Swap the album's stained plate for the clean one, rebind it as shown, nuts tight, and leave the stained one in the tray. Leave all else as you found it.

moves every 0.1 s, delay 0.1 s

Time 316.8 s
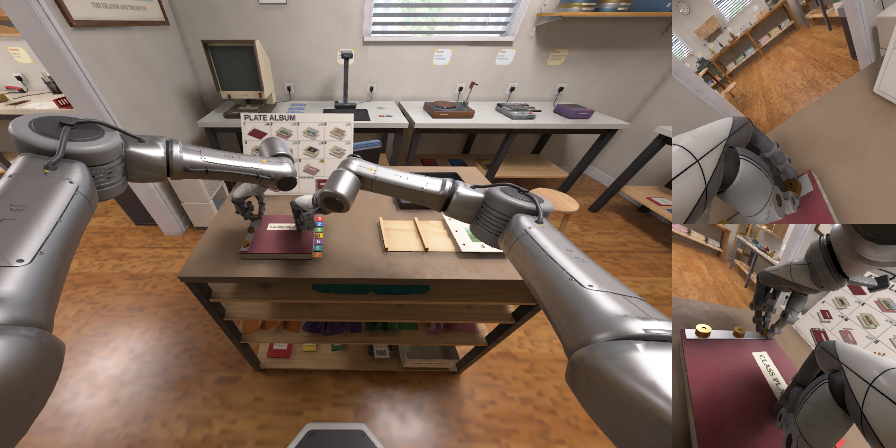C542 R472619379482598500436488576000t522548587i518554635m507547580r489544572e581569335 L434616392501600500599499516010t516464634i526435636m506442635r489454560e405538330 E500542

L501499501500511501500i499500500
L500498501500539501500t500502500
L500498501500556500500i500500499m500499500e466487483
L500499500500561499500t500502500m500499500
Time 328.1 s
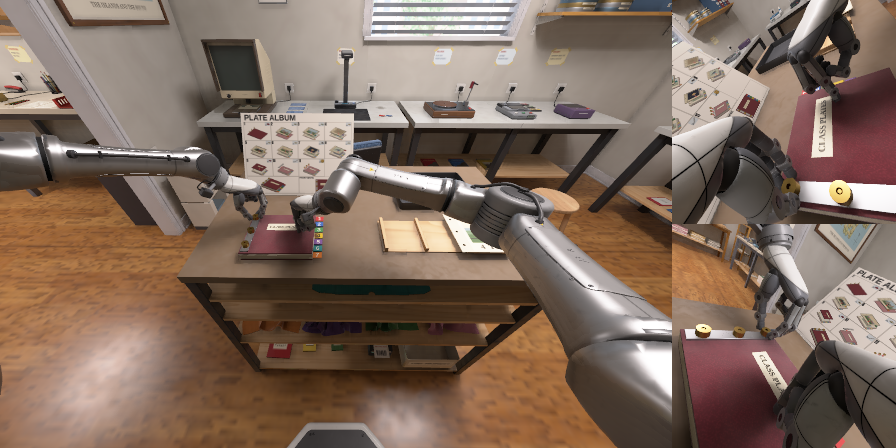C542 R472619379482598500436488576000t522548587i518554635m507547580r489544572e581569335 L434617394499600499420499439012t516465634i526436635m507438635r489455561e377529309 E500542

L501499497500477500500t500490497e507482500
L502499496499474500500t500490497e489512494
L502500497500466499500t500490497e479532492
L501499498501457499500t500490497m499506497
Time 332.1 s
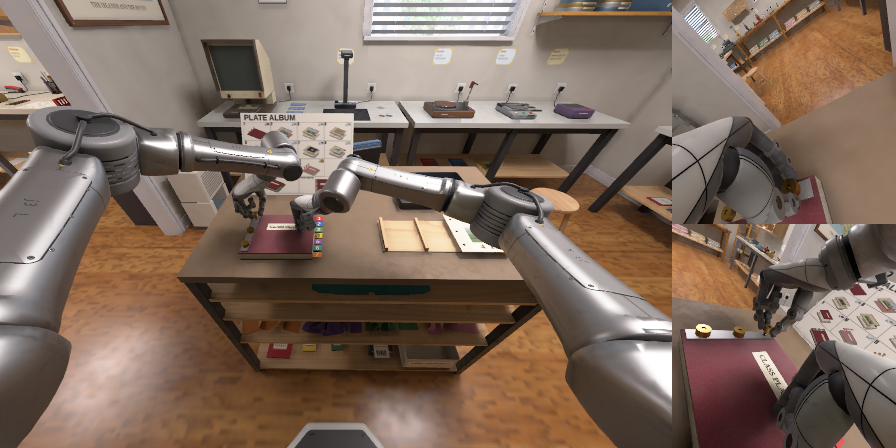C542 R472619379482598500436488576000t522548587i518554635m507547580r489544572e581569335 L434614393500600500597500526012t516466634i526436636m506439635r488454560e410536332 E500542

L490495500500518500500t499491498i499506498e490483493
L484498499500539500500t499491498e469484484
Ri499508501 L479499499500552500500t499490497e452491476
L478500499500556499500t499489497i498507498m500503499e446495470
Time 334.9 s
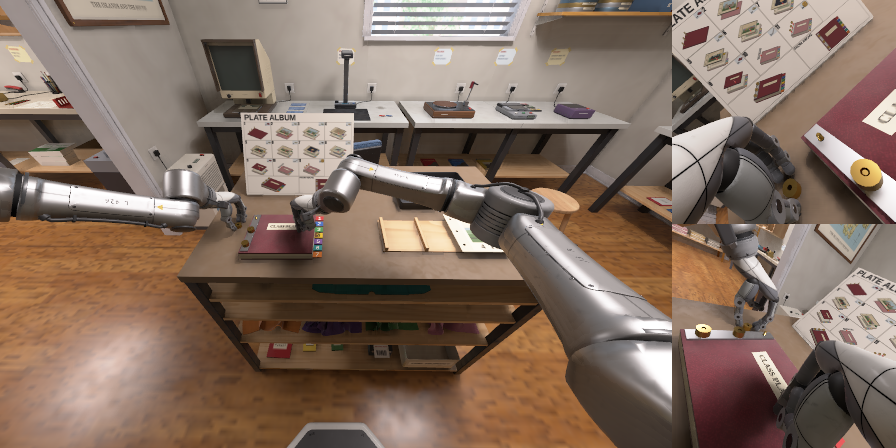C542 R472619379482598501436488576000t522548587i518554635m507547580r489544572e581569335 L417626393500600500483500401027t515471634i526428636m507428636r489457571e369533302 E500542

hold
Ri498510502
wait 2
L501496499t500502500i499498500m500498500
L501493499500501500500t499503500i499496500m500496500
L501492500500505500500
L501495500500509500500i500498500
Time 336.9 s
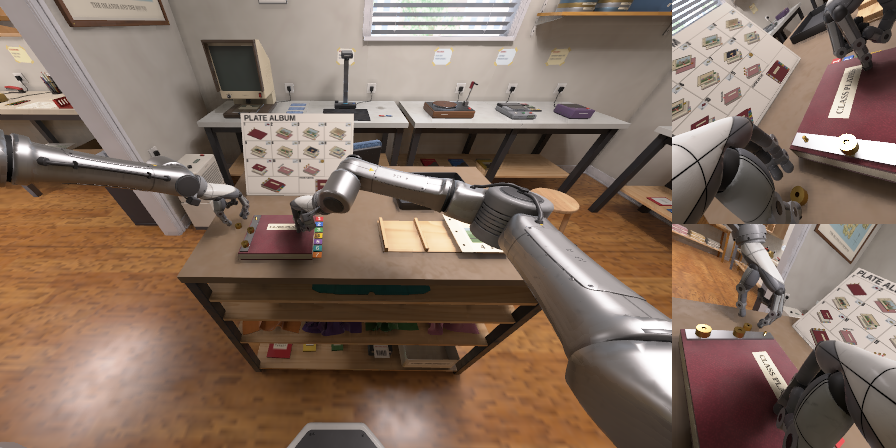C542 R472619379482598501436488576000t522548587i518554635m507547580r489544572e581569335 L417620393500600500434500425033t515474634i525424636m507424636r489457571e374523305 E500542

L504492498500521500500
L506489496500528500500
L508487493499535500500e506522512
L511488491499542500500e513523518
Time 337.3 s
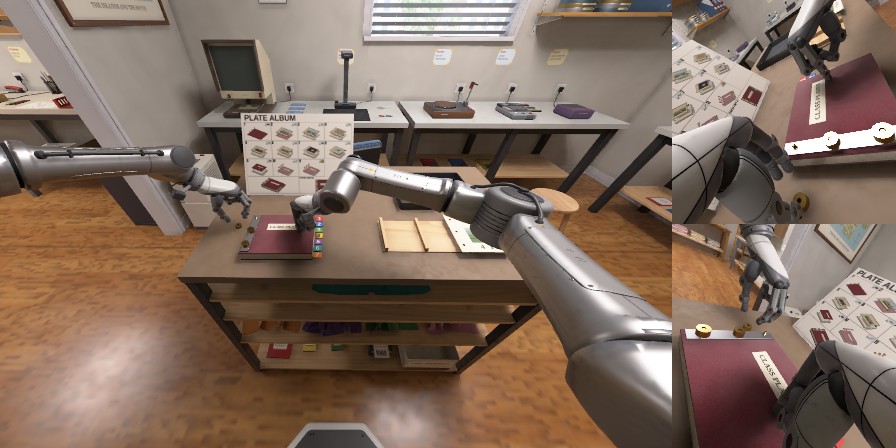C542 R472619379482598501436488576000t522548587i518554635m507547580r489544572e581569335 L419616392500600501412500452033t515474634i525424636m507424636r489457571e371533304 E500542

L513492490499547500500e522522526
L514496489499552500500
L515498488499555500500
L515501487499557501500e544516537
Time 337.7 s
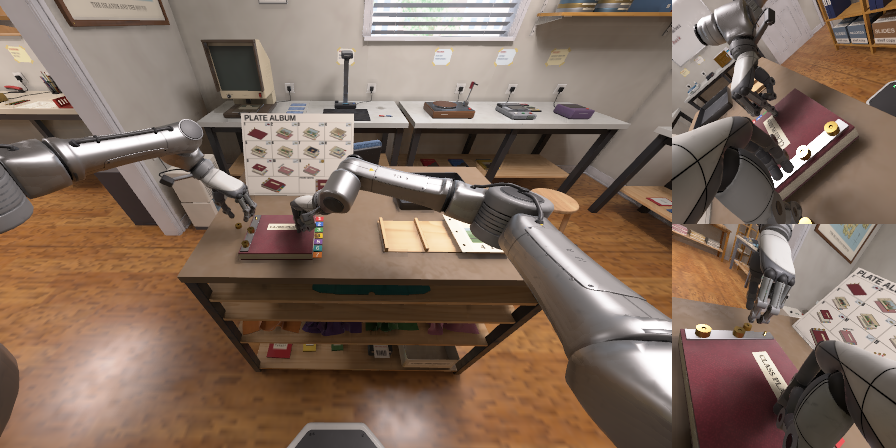C542 R472619379482598501436488576000t522548587i518554635m507547580r489544572e581569335 L424613387501600501402500519033t515474634i525424636m507424636r489457571e377541312 E500542

L515501487499558502500e548509536
L515499488499558502500e548503531
L514499489499558502500e543503524
L512499490499558502500e538500519
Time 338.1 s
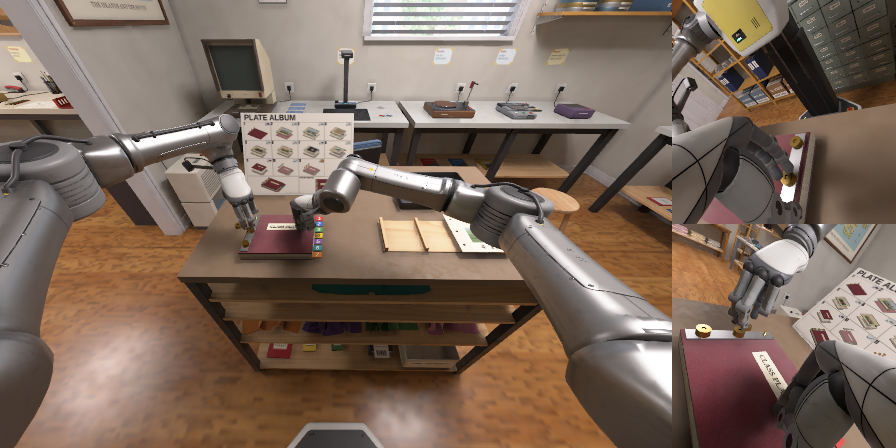C542 R472619379482598500436488576000t522548587i518554635m507547580r489544572e581568335 L430613382502600501447500585033t515474634i525424636m507424636r489457571e393544324 E500542

L511499491500558502500e533489515
L509499492500558503500e527485511
L507498494500551503500e520484507
L503499497500530502500e512491504
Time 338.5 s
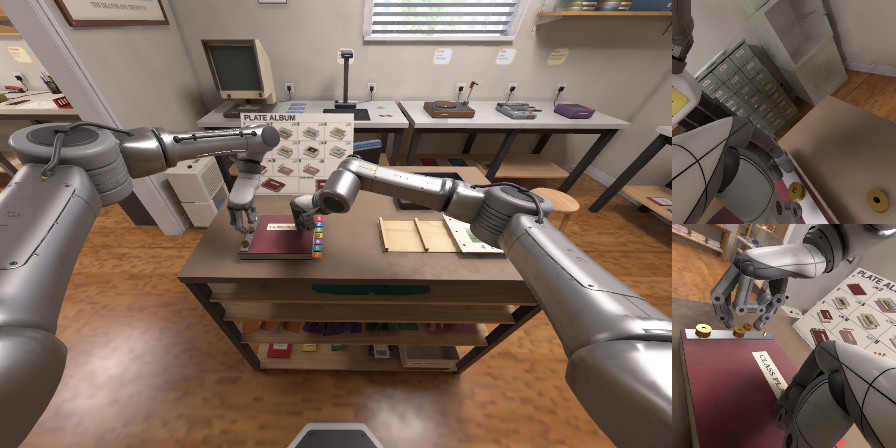C542 R472619379482598500436488576000t522548587i518555635m507547580r489544572e581569335 L434613379501600500526500597033t515474634i525424636m507424636r489457571e404541330 E500542

hold
L499500500500501501500
hold
hold
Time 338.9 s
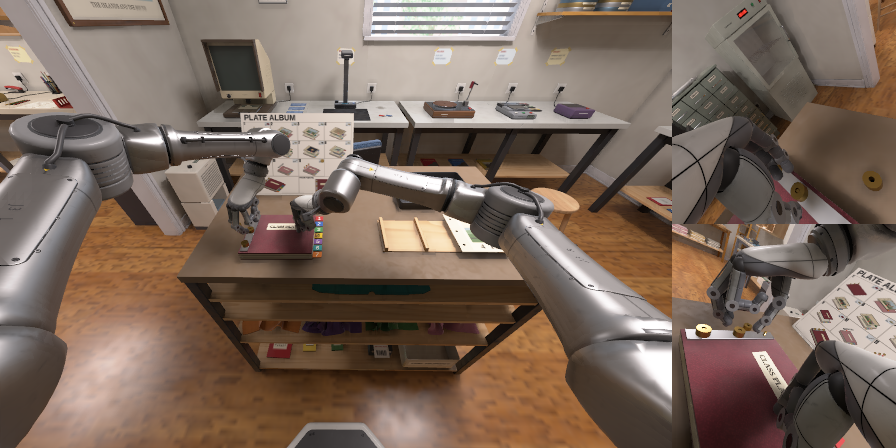C542 R472619379482598500436488576000t522548587i518555635m507547580r489544572e581569335 L434612378500600500542500591033t515474634i525424636m507424636r489457571e406538330 E500542

Ri498509502
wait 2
Ri499508501 L498505500500503500500
L497509500500505500500
L498511500
L499509500t500497500i500502500m500502500
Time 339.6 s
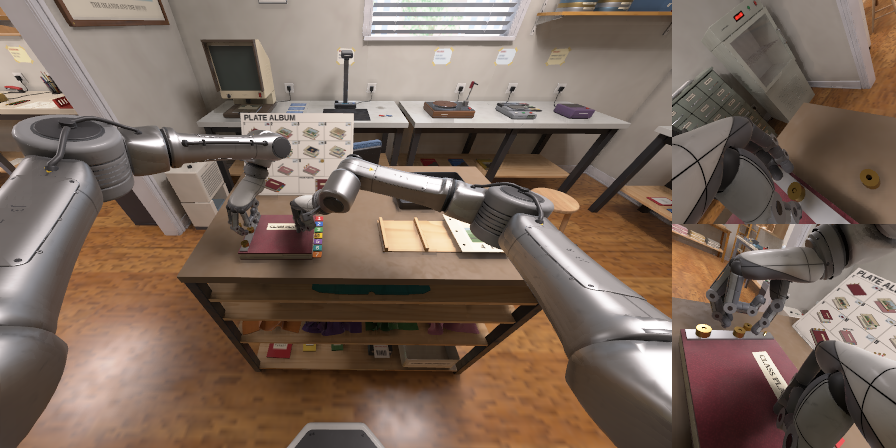C542 R472619379482598501436488576000t522548587i518555635m507547580r489544572e581569335 L434614379500600500545500589033t515474634i525424636m507424636r489457571e406539330 E500542

L500506499t501494500i500505500m500506500
Lt501494500i500505500
Lt501495500i500506500m500506500
Lt501496500i500506500m500506500
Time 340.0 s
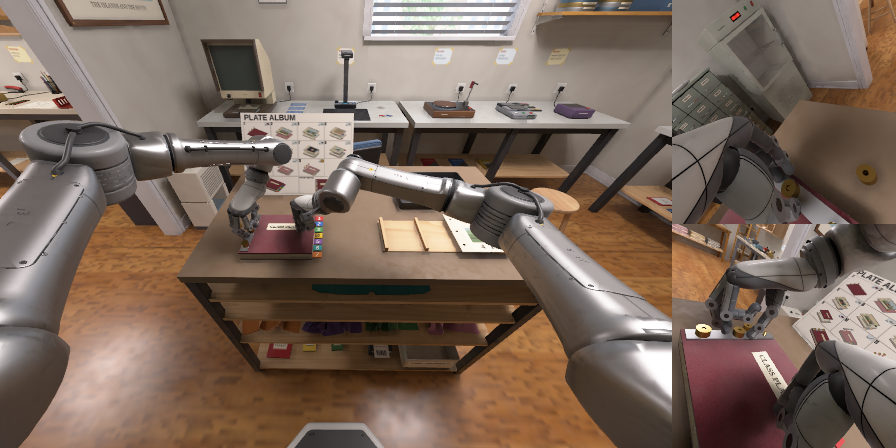C542 R472619379482598501436488576000t522548587i518554635m507547580r489544572e581569335 L434617378500600500546500589025t515469634i525428636m507429636r489457571e406540330 E500542

Lt501496500i500506500m500506500
Lt500500499i500506500m500506500
Lt500501500i500506500m500506500
Li500506500m500501500
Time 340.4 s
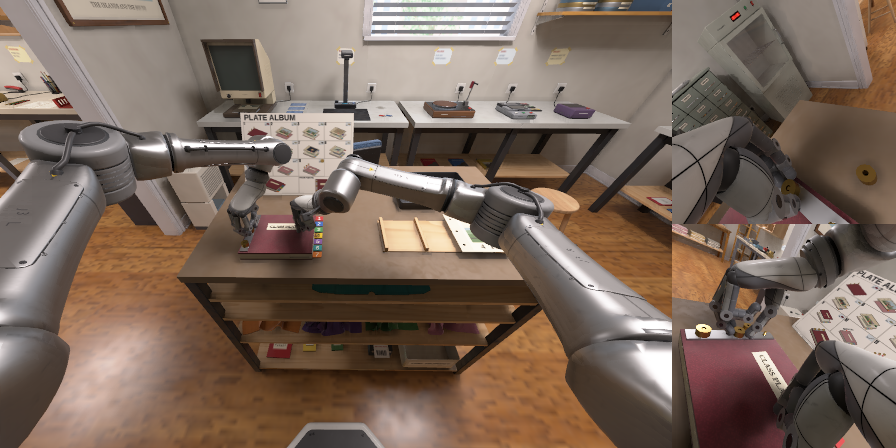C542 R472619379482598501436488576000t522548587i518554635m507547580r489544572e581569335 L434617378500600500545500589015t516467635i525435636m507435636r489457571e406540330 E500542

Lt501493499i500502499m500502498
Lt501485496i499505497m500506496r500500497
Lt502480494i498508496m499509495
Lt501485496i498507497m500508497r500500497
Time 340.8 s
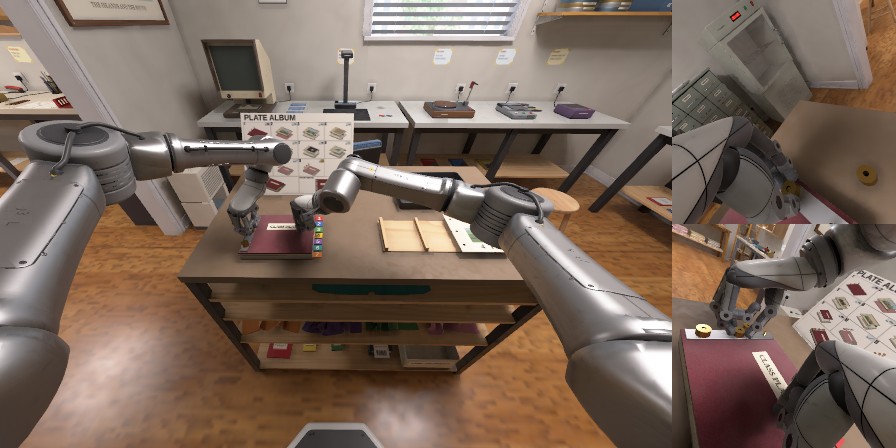C542 R472619379482598501436488576000t522548587i518554635m507547580r489544572e581569335 L434617378500600500545500589013t516466634i526437636m507437635r489457571e406540330 E500542

Lt501486496i498508497r500500497
Lt501486496r500500497
L500499500t501486495r500500497
Lt501485496m499507497r500499497
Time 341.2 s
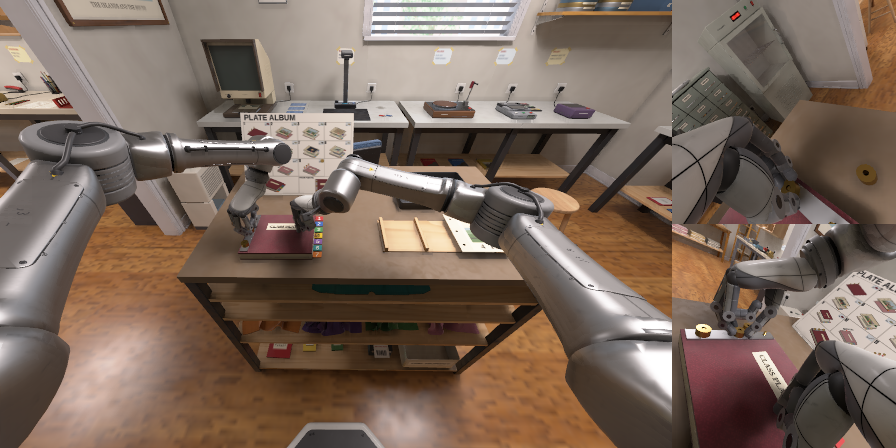C542 R472619379482598501436488576000t522548587i518554635m507547580r489544572e581569335 L434617378500600500545500589012t516465634i526438635m507437635r489457566e406540330 E500542

Ri498509502 Lt501484495r500499497
Lt501484495i498509497m499508496r500499497e502506502
Lt500486496i499508498m500507497r500499497e498513500
Ri498508501 L500499499500499500500t500486496e497516500
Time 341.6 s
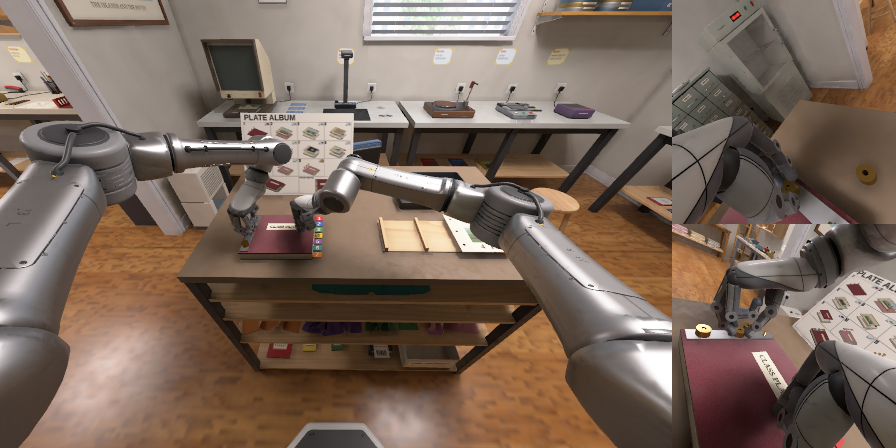C542 R472619379482598501436488576000t522548587i518555635m507547580r489544572e581569335 L434617379500600500545500589011t516465634i526437635m506437635r489456563e406541330 E500542

L500499500500481500500t500486496r500499499e498514499
Ri499507501 L500499500500459500500t500486496r500498499
Ri499508501 L500499500500444500500t500484495i498508497
L500499499500441500500t500483494i497509496m499509496e481502490
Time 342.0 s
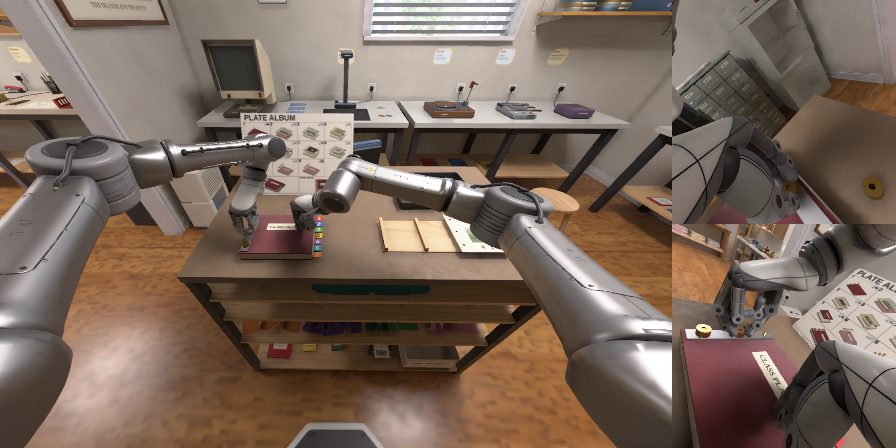C542 R472619379482598501436488576000t522548587i518554635m507547580r489544572e581569335 L434617379500600500520500598011t516465634i527438636m507437635r489454561e403546330 E500542

L500499499500440500500t501481493i497510496m499510495
L500499499500440499500t501480493e464495479
L500499500500440499500t501480493
L500498500501440499500t501480493e457489470
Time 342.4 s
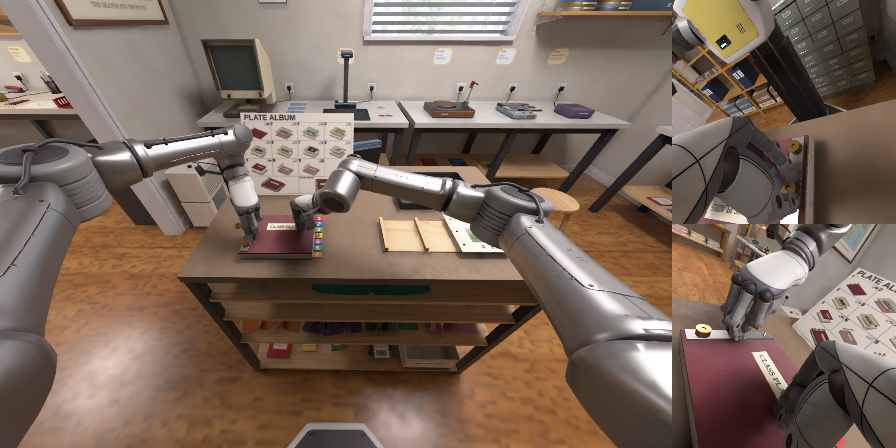C542 R472619379482598501436488576000t522548587i518554635m507547580r489544572e581569335 L434617378499600500440499580010t516465634i526438635m506438635r489453560e392545324 E500542

L500498499501441499500t500480493
L500498499501443499500t500480493e464480466
L500498499500450499500t500480493
L500498500501457499500t500481493e483476477
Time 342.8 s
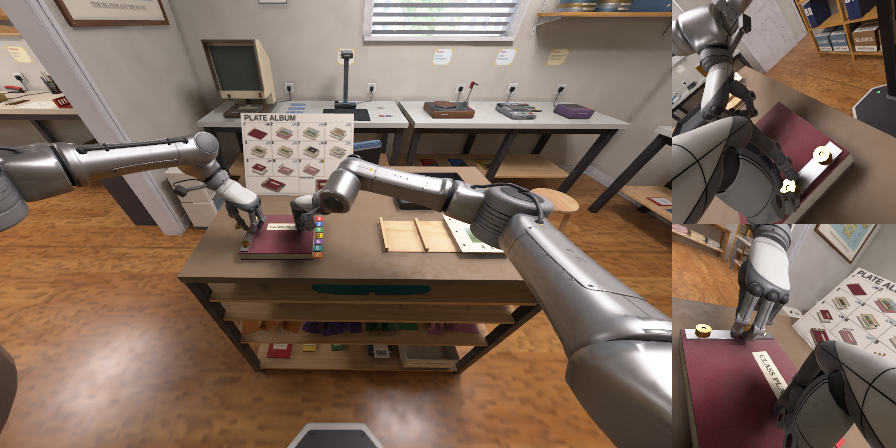C542 R472619379482598501436488576000t522548587i518554635m507547580r489544572e581569335 L434617379498600499400498510010t516464634i526438636m506438635r489453560e376539310 E500542

L500499500501464499500t500481494
L500498500501468499500t500481493i497511495m500510496
L500499500501471500500t500481493e503471493
L500499500501472500500t499481493i497512495
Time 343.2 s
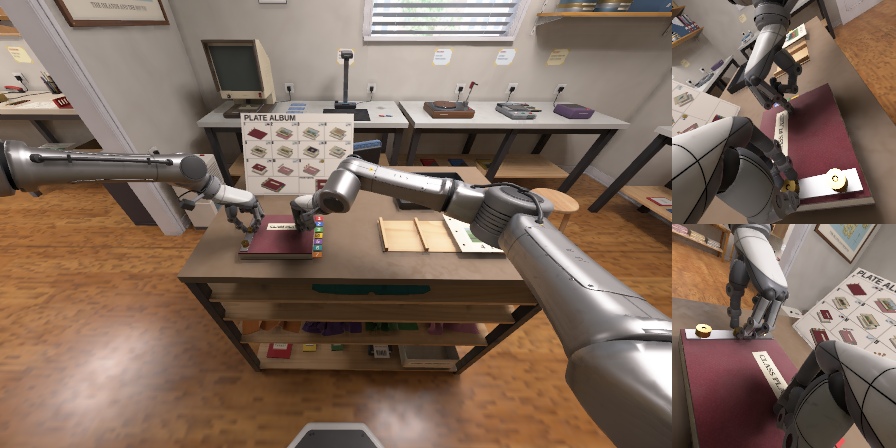C542 R472619379482598501436488576000t522548587i518554635m507547580r489544572e581569335 L434617379499600499410499457010t516464634i526437636m506437635r489453560e370529302 E500542

L500498500501474500500t499481494e506477497
L500498499501476500500t499481494
L500499499501477499500t499481494
L500499499500473499500t499481493
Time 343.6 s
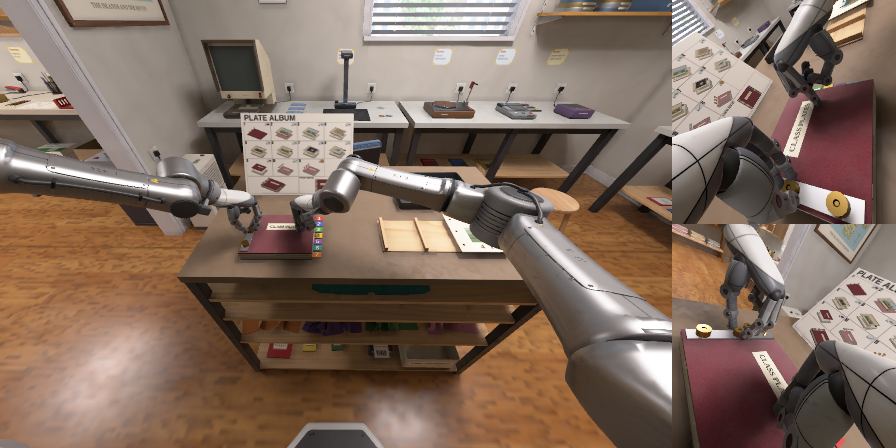C542 R472619379482598500436488576000t522548587i518555635m507547580r489544572e581569335 L433617379499600499432499427010t516464634i526437635m506437635r489453560e371521300 E500542

Ri498508502 L500499499500464500500t499481493
L500499499501455500500t499481493
L501499499501448500500t499481493e507518515
Ri499506501 L501499500501443500500t498482493
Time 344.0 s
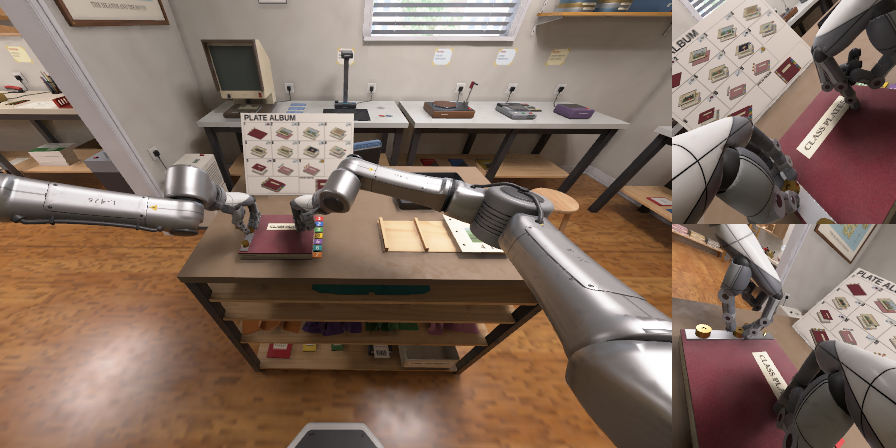C542 R472619379482598501436488576000t522548587i518555635m507547580r489544572e581569335 L434617379499600499466499406010t516463634i526437635m506437636r489453560e367531298 E500542

L501499500500442501500t498482493e530505535
Ri499505500 L500500500500441501500t498481493
Ri499506501 L500499500500440501500t498481493e544501540
L500499499499440502500t498479493i498510496m500508496
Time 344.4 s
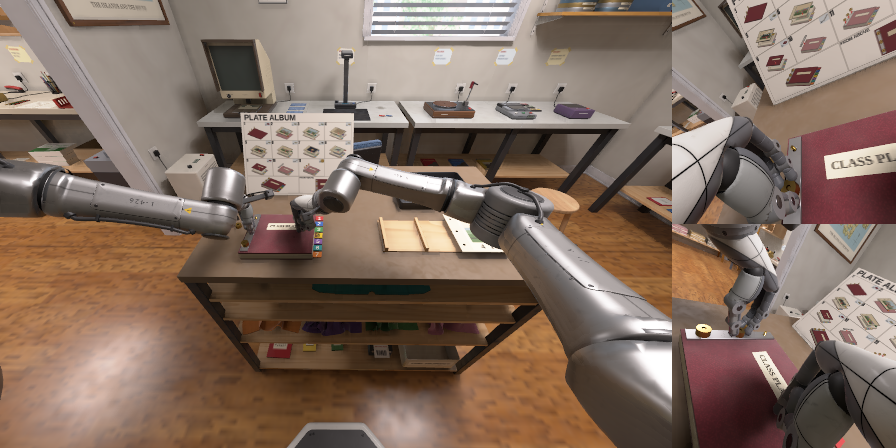C542 R472619379482598501436488576000t522548587i518554635m507547580r489544572e581569335 L434617379501600500544499410010t516464634i526438635m506438635r489453560e376535310 E500542

Ri498507501 L500499499499441502500t498479492
L501499499499452501500t499488496i499505498m500504498
L501499499499475501500t500499500i499500500m500501500
Ri498508502 L500499499499504501500t500501500i500499500m499500500e502498501
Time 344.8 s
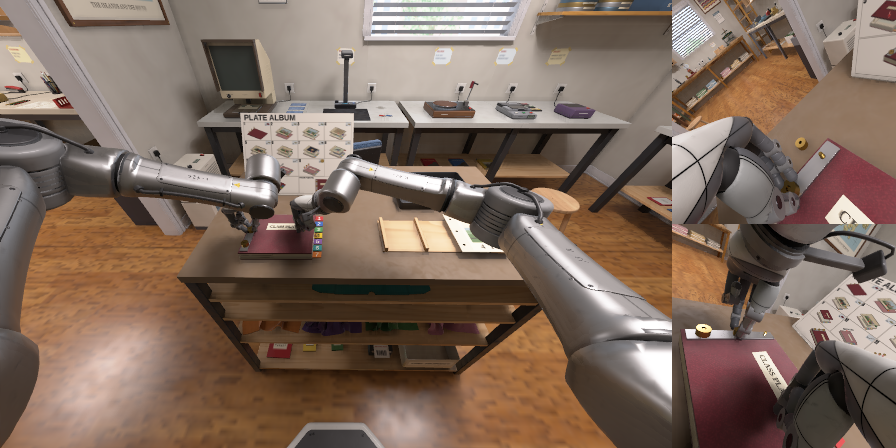C542 R472619379482598500436488576000t522548587i518554635m507547580r489544572e581569335 L433617379501600501598500480011t516465634i526438635m506438635r489453560e391537322 E500542

L500498499499533501500t500501500m500499500
L500498499499550500500i500499500
Ri499505501 L500499499500557500500t500501500m500499500e461494470
L500500499500558499500t499504500i500496500m500496500
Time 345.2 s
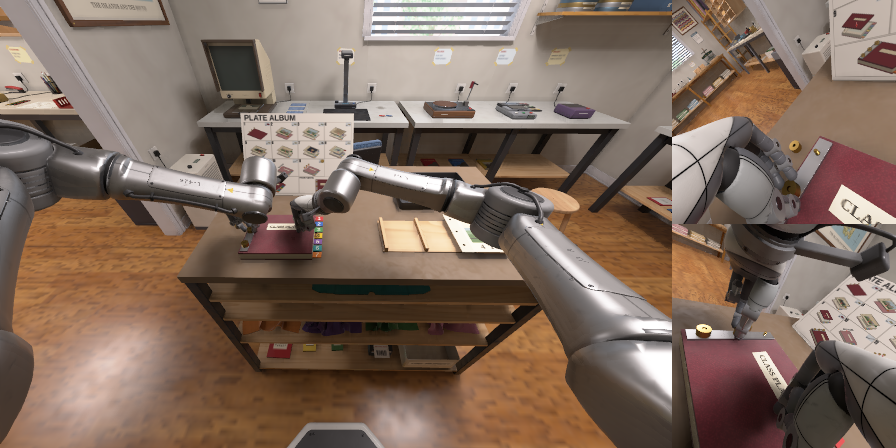C542 R472619379482598501436488576000t522548587i518555636m507547580r489544572e581569335 L433616379500600500586500449015t516467634i526436635m506436636r489453560e386536319 E500542

Ri499504500 L500500498500558499500t499508500i500490500m500490500r500502505e461497463
Ri499505501 L500500498500558499500t499508500i500488500m501489500r500503507
Ri499506501 L500500498500559499500t499504500i500492500r500503508e472494467
Ri499507501 L500499499500556499500r500501506
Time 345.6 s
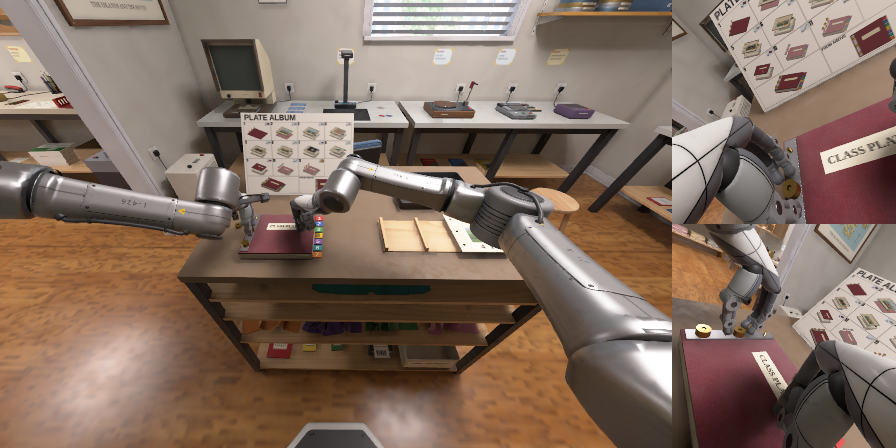C542 R472619379482598501436488576000t522548587i518554635m507547580r489544572e581569335 L434616379499600499521499402030t515474634i526427635m506428636r489455564e372534305 E500542

L500498499500551498500t500499500r500501504
L501498500500546498500e505474497
L501498501500538498500r500500502
Ri498507502 L500497502501529498500r500500501e520470511
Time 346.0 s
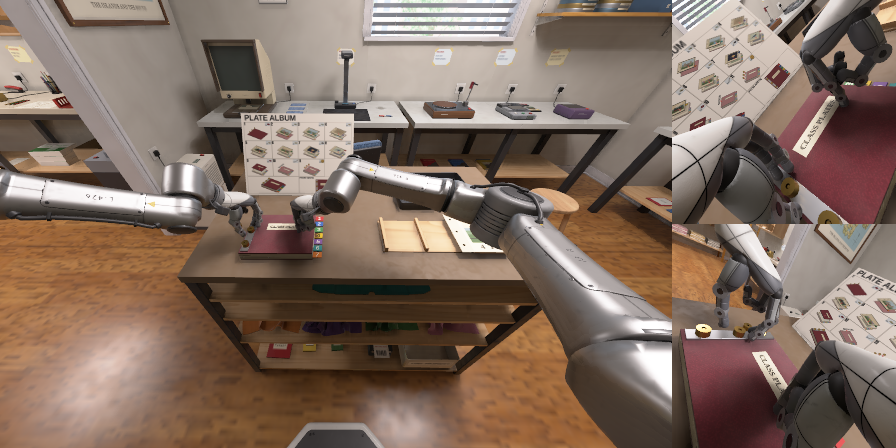C542 R472619379482598501436488576000t522548587i518554635m507547580r489544572e581569335 L434617378498600499450498414034t514474634i526424635m507424636r489457570e368527298 E500542

L499498501501524499500e512489509
Ri499507501 L501499500500524500500e499516506
Ri499505500 L502499499499530501500
Ri499503500 L501499499499537500500
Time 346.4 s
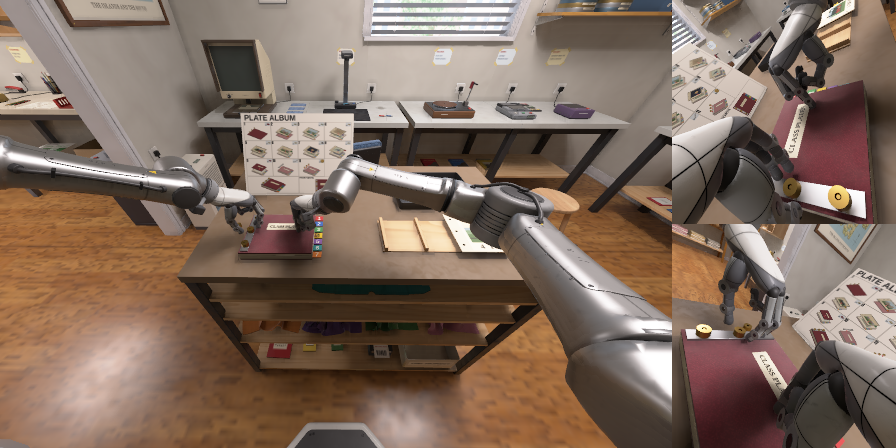C542 R472619379482598501436488576000t522548587i518555636m507547580r489544572e581569335 L433616379500600501421500439034t514474634i526424635m507424636r489457571e371522301 E500542

Ri499505501 L502499499499543500500
Ri499505501 L502499499499548500500e517533527
L502500499499554500500
Ri499506501 L502500500499557500500e538527540
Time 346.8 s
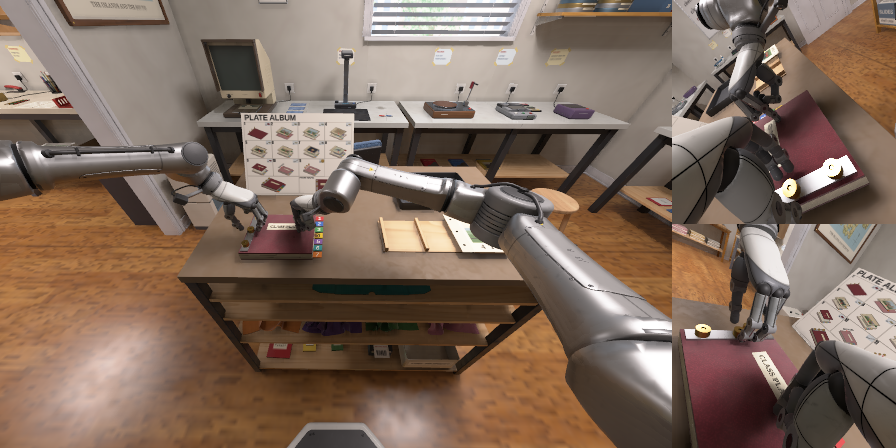C542 R472619379482598501436488576000t522548587i518553635m507547580r489544572e581569335 L434616379499600501400499493034t514474634i526424635m507424636r489457571e373536306 E500542

L501502500498557500500e546520540
Ri499506501 L500501499499557501500t500498500i500502500m500503500
Ri499507501 L501501499499558502500t501495500i500505500m500506500
L500500499500558503500e546508529
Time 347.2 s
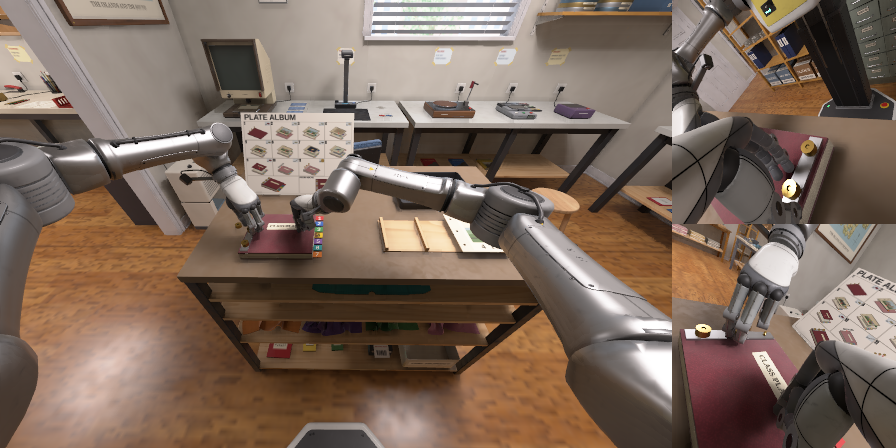C542 R472618379482598501436488576000t522548587i518553635m507547580r489544572e581568335 L434616379502600501427501568033t515474634i526425635m507425636r489457571e387544320 E500542

L501501500500558503500t501496500i500505500m500506500
Ri499507501 L500500500500557502500t501496500i500505500m500506500e536494518
Ri499507501 L500501499500557502500i500505500m500506500e529486513
Ri499508501 L500499500500551503500t501496500i500505500m500506499e522483508
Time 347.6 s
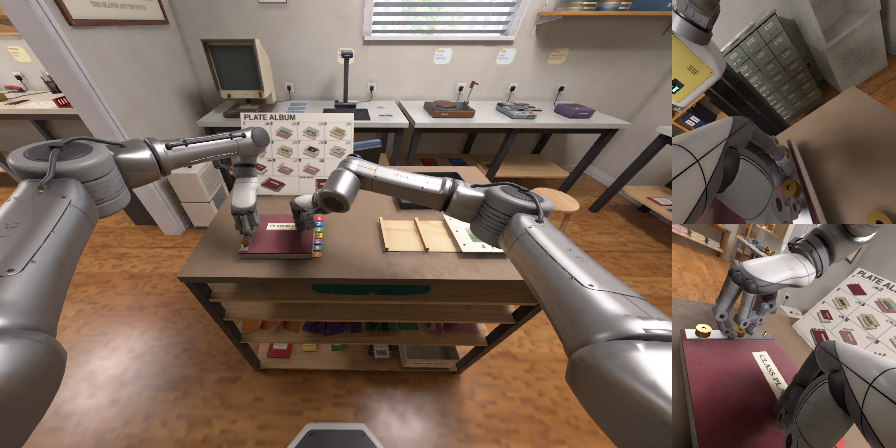C542 R472619379482598501436488576000t522548587i518554635m507547580r489544572e581568335 L434617378502600500500500600021t515469634i526431635m507432636r489457571e401545329 E500542

L500500499500531503500t501496500i500505500m500506499
Lt500501500i500505500m500501500
Lt500497499i499501499m500501499
Lt501488497i498504498m500504498r500500498
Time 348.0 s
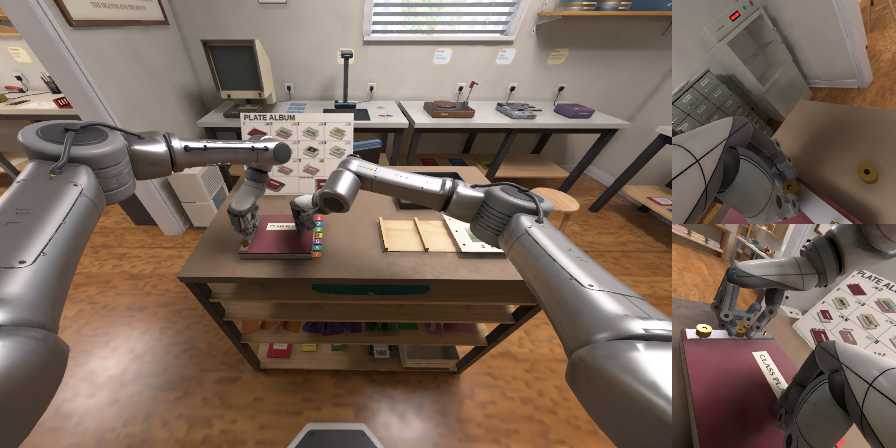C542 R472619379482598501436488576000t522548587i518555635m507547580r489544572e581569335 L434617378501600500546500589014t516467635i526436636m507438636r489457571e406540330 E500542

Lt502480494i498507497m499508496r500500497
Lt502482495r500500497e500509501
Ri498507501 L499499500t501484495m500507497r500500497e497513499
L499499500500496500500t501486496m500505498r500500497e497516499
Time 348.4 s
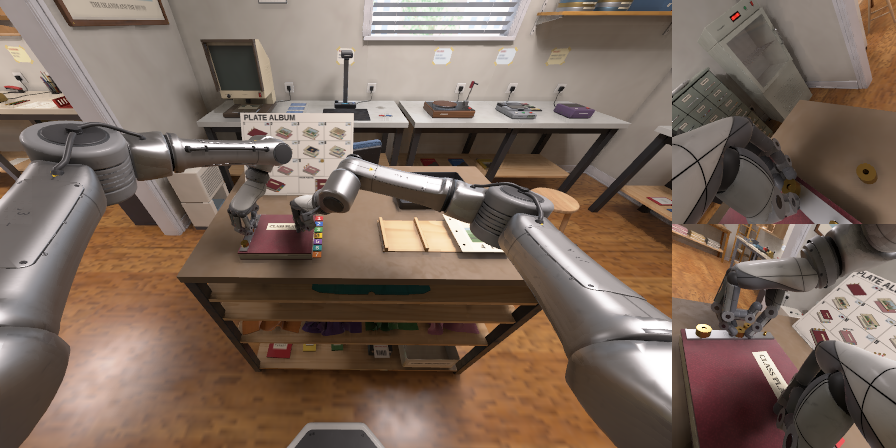C542 R472619379482598501436488576000t522548587i518554635m507547580r489544572e581569335 L434617379500600500546500589012t516465634i526436635m506439635r489457569e405541330 E500542

L499499500500477500500t501487496i499507498r500500497
L499499500500455500500t501487496i499506498r500500497
L499499500500443500500t501488496m500504498r500499497
L499499499500440500500t500488496r500499497e479501490
